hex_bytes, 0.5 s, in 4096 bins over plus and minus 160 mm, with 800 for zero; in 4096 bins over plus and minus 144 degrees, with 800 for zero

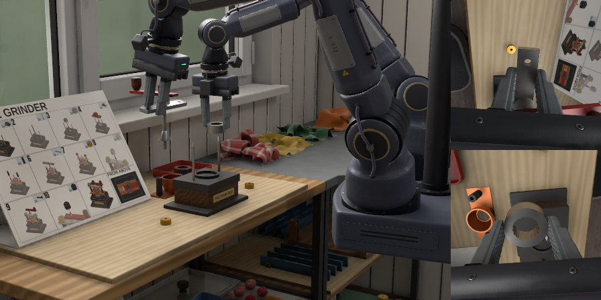R -23 322 1774, 3 100 3, 84 0 -55, 49. L -148 236 1485, -17 98 10, -82 -20 54, 21. Base. Camera 520, 0 22 98, 100 0 0

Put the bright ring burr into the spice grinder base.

44192C9A9800810802A3F80B7FF803800800800FF2800800800
